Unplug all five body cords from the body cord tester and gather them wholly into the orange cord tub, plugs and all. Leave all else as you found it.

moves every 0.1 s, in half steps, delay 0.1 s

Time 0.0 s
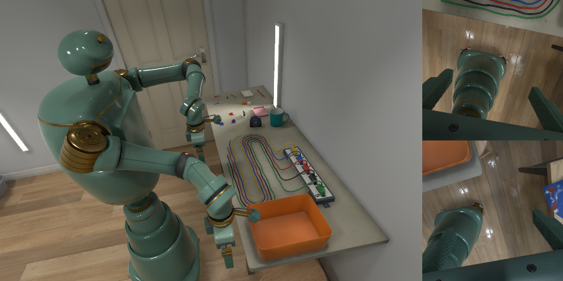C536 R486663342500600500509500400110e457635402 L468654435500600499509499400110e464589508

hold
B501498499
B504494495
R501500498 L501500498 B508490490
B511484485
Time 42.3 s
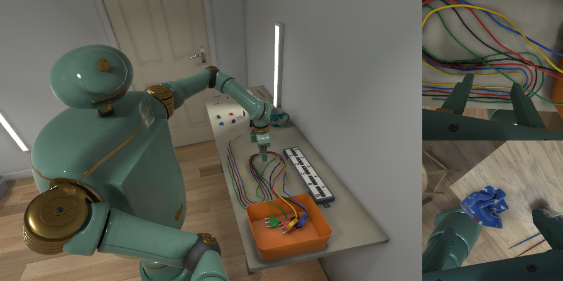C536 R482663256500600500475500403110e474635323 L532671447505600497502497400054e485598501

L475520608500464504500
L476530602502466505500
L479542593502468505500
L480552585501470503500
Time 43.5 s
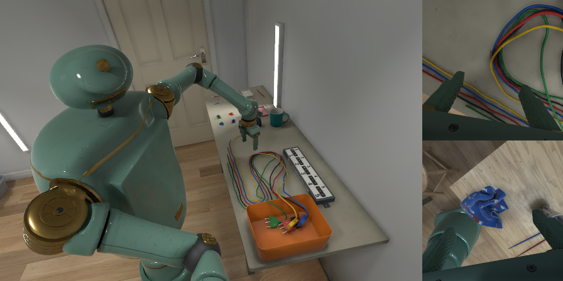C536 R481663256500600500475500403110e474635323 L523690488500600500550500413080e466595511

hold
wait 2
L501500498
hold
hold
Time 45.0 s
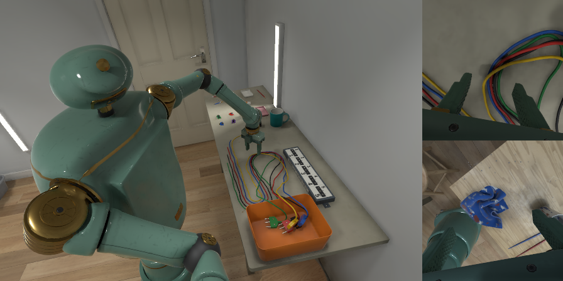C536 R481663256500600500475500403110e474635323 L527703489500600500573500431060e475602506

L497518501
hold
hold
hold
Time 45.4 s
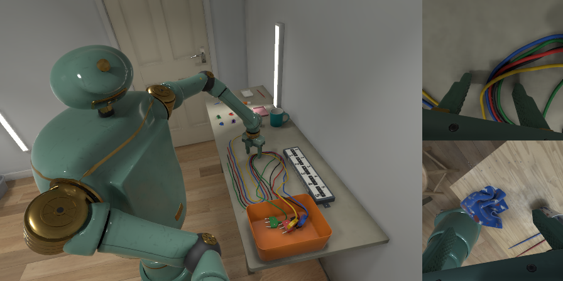C536 R481663256500600500475500403110e474635323 L528709490500600500574500433060e477604505

L501500498
L500502500
L500504500
L498506499
L498506499
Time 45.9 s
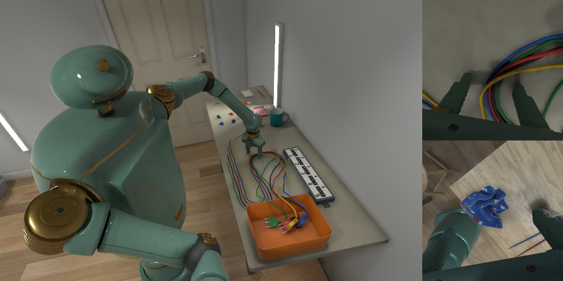C536 R481663256500600500475500403110e474635323 L528710490500600500574500433060e478604505

L499506502
L499506502
L500506500
L500500500
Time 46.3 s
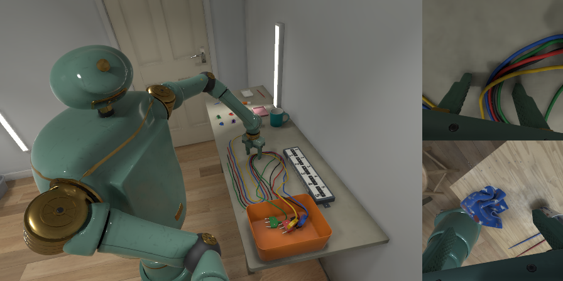C536 R481663256500600500475500403110e474635323 L528711490500600500574500433060e478605504

hold
hold
hold
hold
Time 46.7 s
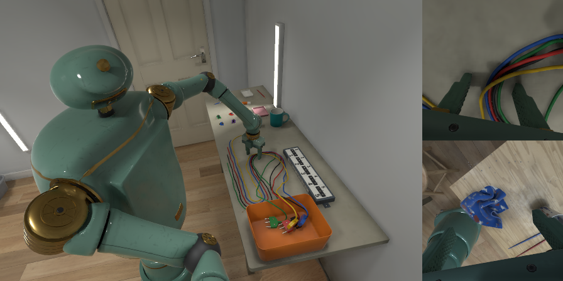C536 R481663256500600500475500403110e474635323 L528711490500600500574500433060e478605504

hold
L500498500
L500498500500500500460
L500498500500500500460
L498498499500500500460
hold
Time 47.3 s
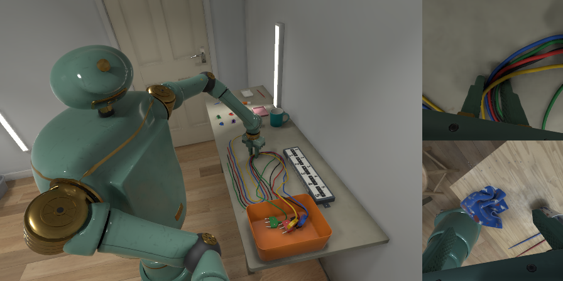C536 R482663256500600500475500403110e474635323 L528711490500600500574500433020e478604504

L500500500
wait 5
L499500502
hold
hold
L500468496503502499500
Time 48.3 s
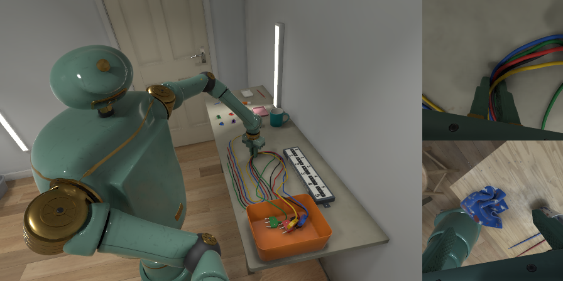C536 R481663256500600500475500403110e474635323 L528711490500600499574500432011e478605504

L500436489503506499500
L501426485501510498500
L502426484501510498500
L502426484501508498500
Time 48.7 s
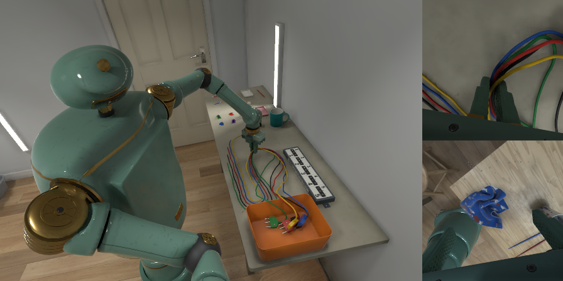C536 R481663256500600500475500403110e474635323 L528700488502600501571499429011e474600508

L504430484501508498500
L502456490
L499486497500502500500
hold
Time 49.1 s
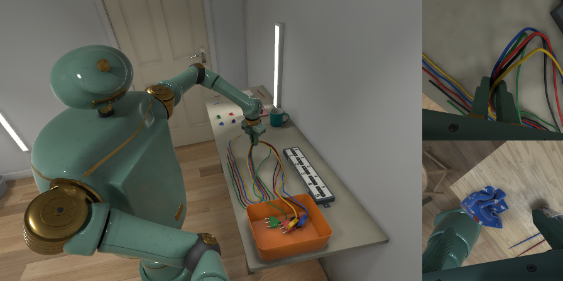C536 R481663256500600500475500403110e474635323 L529686485503600502567499426011e469596510

hold
hold
L511458472502516494500
L521416446506534490500
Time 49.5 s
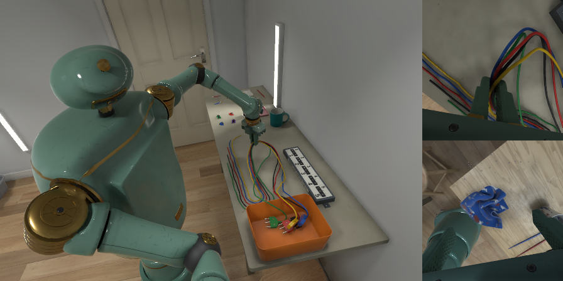C536 R482663256500600500475500403110e474635323 L529686485503600502567499426011e469596510

L522400438506538490500
L524402438506538490500
L524402438506540490500
L523404436504540489500
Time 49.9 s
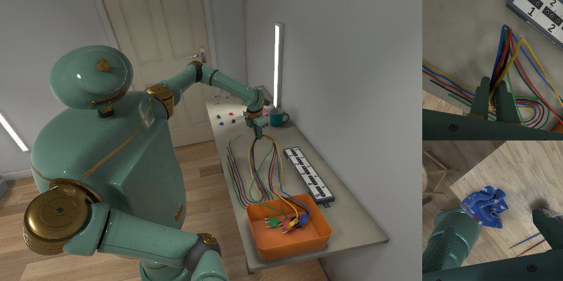C536 R481663256500600500475500403110e474635323 L533666473512599504544498410010e468593510

L522406431505538487500
L520408426505538487500
L518414421501534485500
L516418414496528481500e537482482
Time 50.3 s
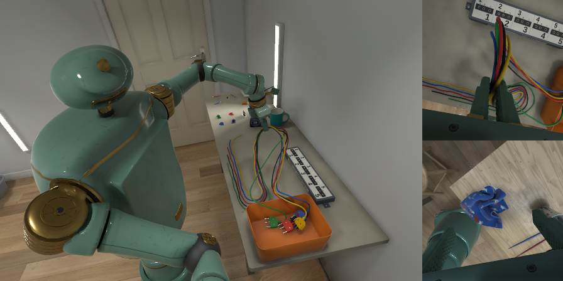C536 R481663256500600500475500403110e474635323 L538645457523597503516499401010e474592508

L512422408495526481500e540476479
L508424407495526481500e542480473
L509426405493526480500
L509426405492526482500
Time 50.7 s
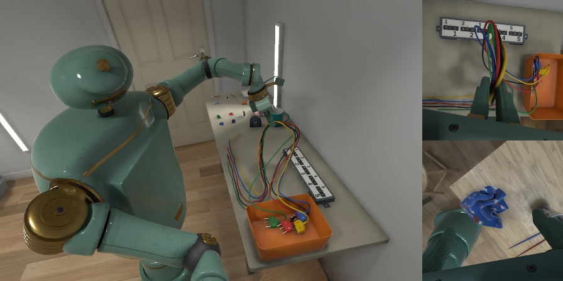C536 R481663256500600500475500403110e474635323 L540628437536593495495496400010e483588502

L509426405493526480500
L507424404493526480500
L507424404495526481500
L507424404495526481500
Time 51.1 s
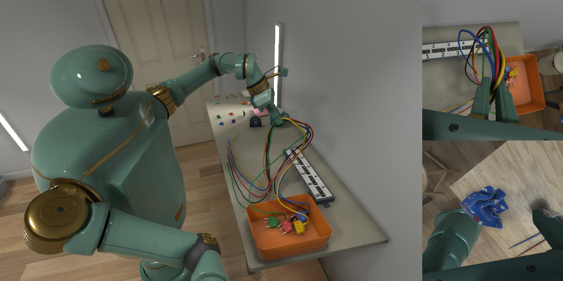C536 R482663256500600500475500403110e474635323 L542611416547587482474494404009e494583493

L507426404493528480500
L507424404493528480500
L504422405493526478500
L503422403493526478500
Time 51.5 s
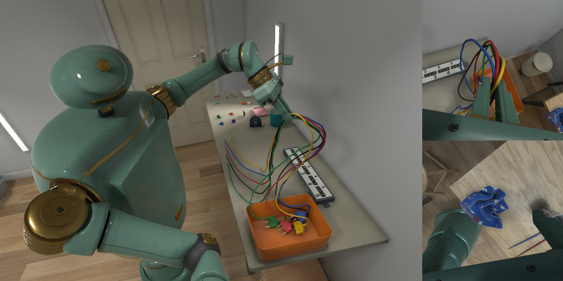C536 R482663256500600500475500403110e474635323 L543595395553578468454495411009e504576480

L505422403493526480500
L504430412493524480500
L501456447494516487500
L500484483
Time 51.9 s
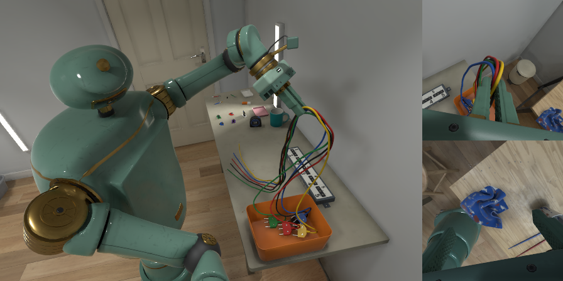C536 R482663256500600500475500403110e474635323 L544579373557569455438499422008e510571465

hold
hold
hold
hold
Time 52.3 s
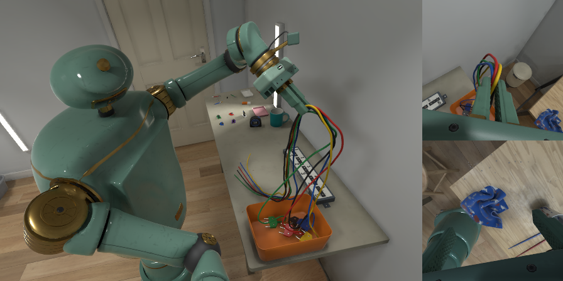C536 R482663256500600500475500403110e474635323 L544577371557567452436500423008e511571464

hold
hold
hold
hold
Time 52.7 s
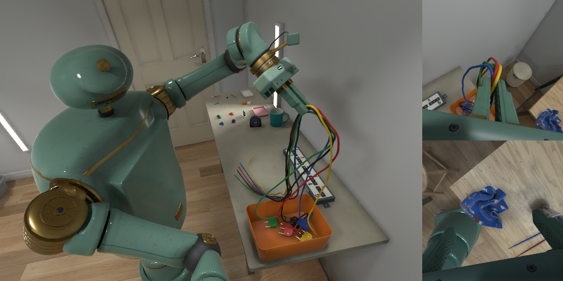C536 R482663256500600500475500403110e474635323 L544577371557567452436500423008e511571464

hold
hold
hold
hold
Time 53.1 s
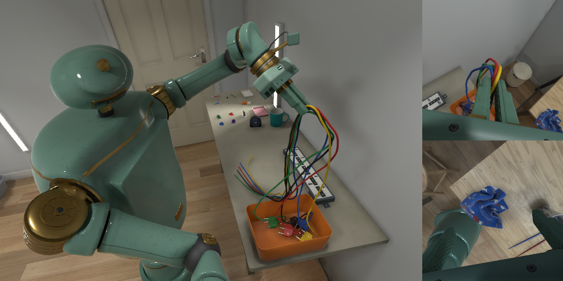C536 R482663256500600500475500403110e474635323 L544577371557567452436500423008e511571464

hold
hold
hold
hold
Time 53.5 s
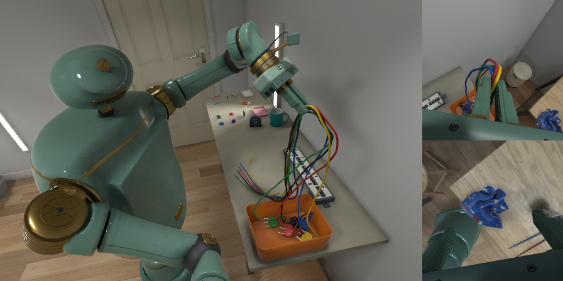C536 R482663256500600500475500403110e474635323 L544577371557567452436500423008e511571464

hold
hold
hold
hold
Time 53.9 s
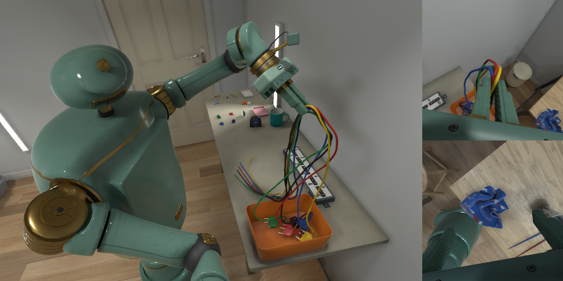C536 R482663256500600500475500403110e474635323 L544577371557567452436500423008e511571464

hold
hold
hold
hold
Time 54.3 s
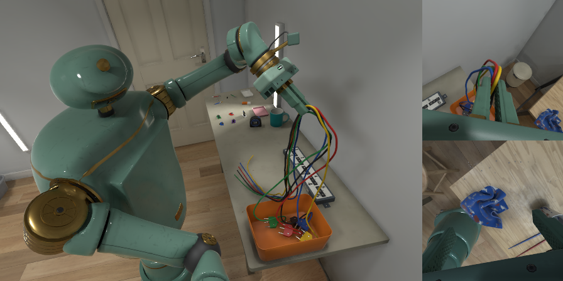C536 R482663256500600500475500403110e474635323 L544577371557567452436500423008e511571464

hold
hold
hold
L501506498
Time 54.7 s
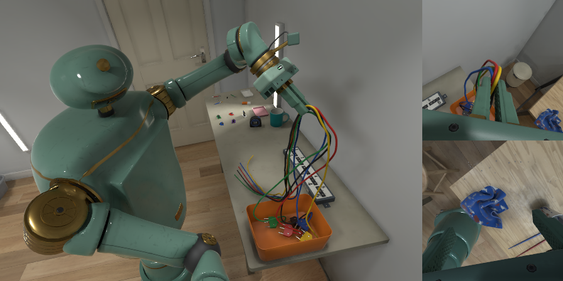C536 R482663256500600500475500403110e474635323 L544577371557567452436500423008e511571464

L511548489508506507500
L519592484515510517500
L523612496516510519500
L517612517515508517500
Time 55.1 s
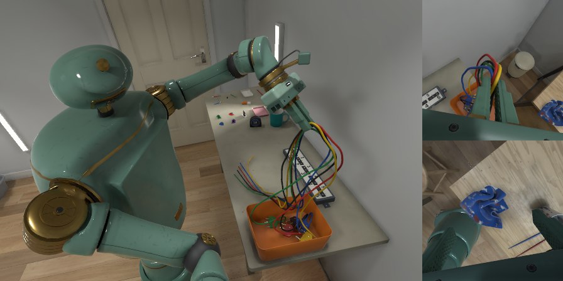C536 R481663256500600500475500403110e474635323 L547591369549575455432500426008e513575461

L502604546514508514500
L486596565511508511500
L468594567511510511500
L453592561512514513500
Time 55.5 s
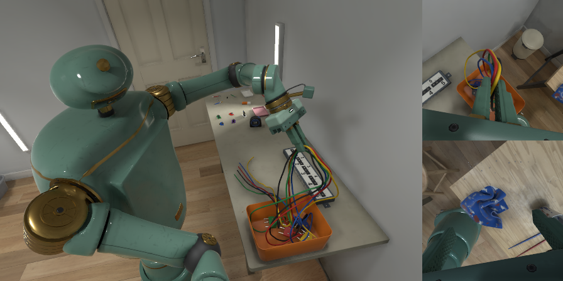C536 R482663256500600500475500403110e474635323 L547614380539583460428500431008e512587468

L442592544516520515500
L434594526518524513500
L429592501519528512500
L427590478521532512500
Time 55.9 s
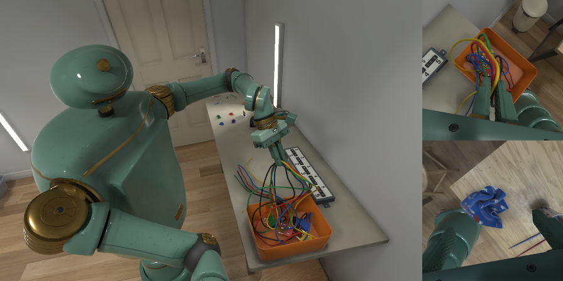C536 R482663256500600500475500403110e474635323 L534635388525591466418501443008e507595478

L429592466523534513500
L437594463523534513500
L454600463527530514500
L475602465528522511500
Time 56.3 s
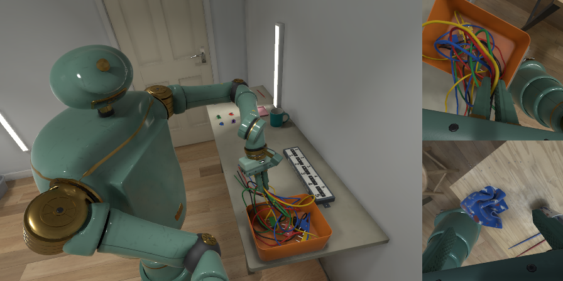C536 R481663256500600500475500403110e474635323 L520657381508597479406501466008e511603468

L501606470525510507500
L521606478519500505500
L532594489511494504500
L536582497506492502500
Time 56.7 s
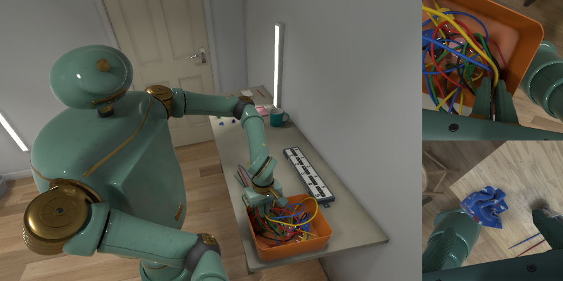C536 R482663256500600500475500403110e474635323 L521680374501600496404500472008e514613450

L537572504503490499500
L538570508501490498500
L538568508501490498500
L536562507503490499522
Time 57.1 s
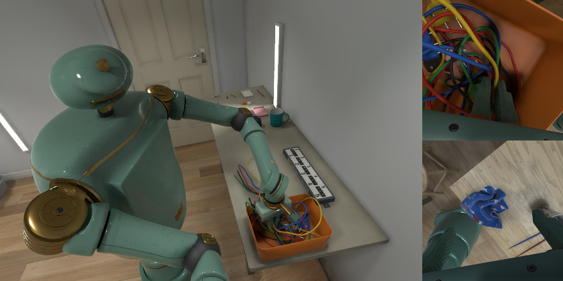C536 R481663256500600500475500403110e474635323 L528697375500600499406500466008e511622444

L524538505
hold
hold
L501494503498498499525
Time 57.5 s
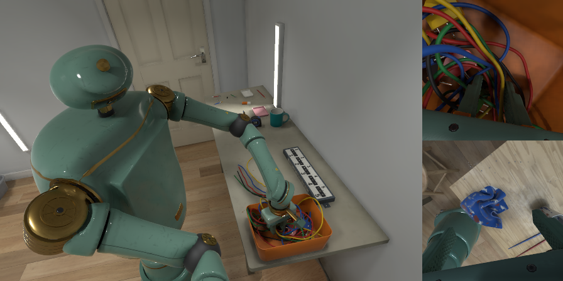C536 R481663256500600500475500403110e474635323 L532704375500600500407500463030e509626441

L502476501
L502452501500500500525
L500434500
L500424500
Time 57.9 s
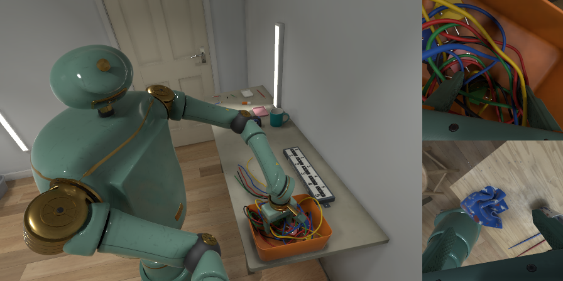C536 R482663256500600500475500403110e474635323 L532697375500600500407500463080e510624442

L500418500
L498416499
L498416499
L500422500
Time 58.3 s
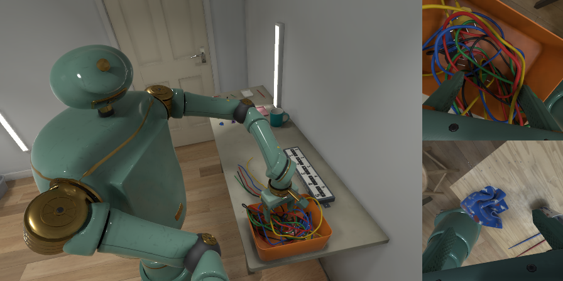C536 R482663256500600500475500403110e474635323 L532679375501600500407500463080e514614445

L500450500
hold
hold
hold
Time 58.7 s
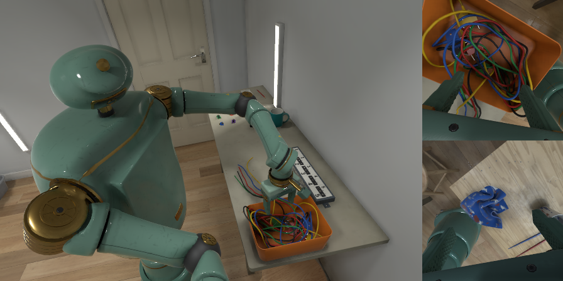C536 R482663256500600500475500403110e474635323 L532670375500600500407500463080e516608446

hold
L487500546
L473502592
L468504610
L468506610
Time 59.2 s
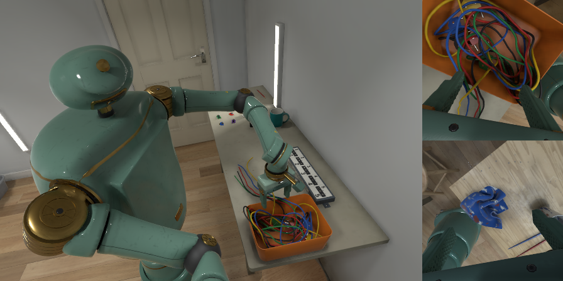C536 R482663256500600500475500403110e474635323 L530670385501600500407500463080e514607456

L469506608
L470506606
L467514607
L468524606
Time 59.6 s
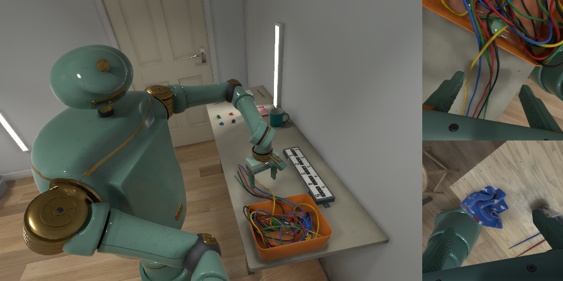C536 R482663256500600500475500403110e474635323 L524672409501600499407500463080e504606479

L473540592
L479554578
L481564566
L486566554
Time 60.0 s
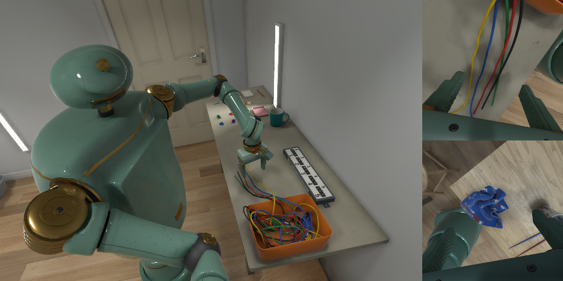C536 R481663256500600500475500403110e474635323 L518681430500600500407500463080e491607495

L490542532
hold
L498500499
hold
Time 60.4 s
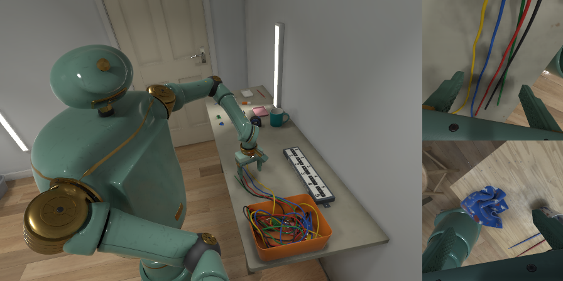C536 R482663256500600500475500403110e474635323 L516690437500600500407500463080e486608498

L499504502500500500522
L500532511500502500500
L498562516
L499570515500502500500
